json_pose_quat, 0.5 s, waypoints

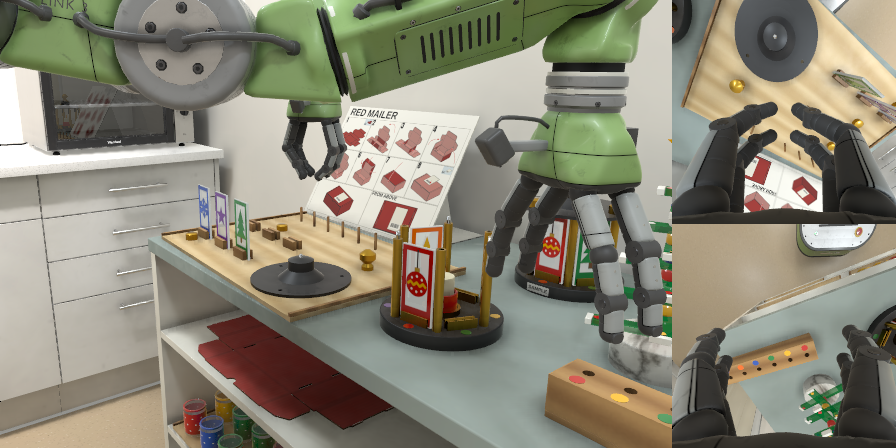R 485 -331 176, 0 0 -100, 0 100 0, 126, tips 18 -74 147, 18 74 147, -18 74 147, -18 -74 147. L 458 296 178, 0 -1 -100, -76 64 0, 14, tips 18 15 146, 18 -15 147, -18 -16 147, -18 15 146. Base. Camera 145 -712 353, 32 91 -25, 94 -33 1
{"right": {"position": [0.485, -0.331, 0.176], "rotation": [0.001, 0.000, -1.000, 0.000], "gripper": 0.126, "thumb": [0.018, -0.074, 0.147], "index": [0.018, 0.074, 0.147], "middle": [-0.018, 0.074, 0.147], "ring": [-0.018, -0.074, 0.147]}, "left": {"position": [0.458, 0.296, 0.178], "rotation": [0.001, 0.422, -0.907, 0.003], "gripper": 0.014, "thumb": [0.018, 0.015, 0.146], "index": [0.018, -0.015, 0.147], "middle": [-0.018, -0.016, 0.147], "ring": [-0.018, 0.015, 0.146]}, "base": [0.000, 0.000, 0.000]}

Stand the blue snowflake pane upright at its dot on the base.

{"right": {"position": [0.484, -0.331, 0.176]}, "left": {"position": [0.383, 0.411, 0.174], "rotation": [0.002, 0.666, -0.746, 0.000], "gripper": 0.015, "thumb": [0.018, 0.016, 0.146], "ring": [-0.018, 0.016, 0.147]}}
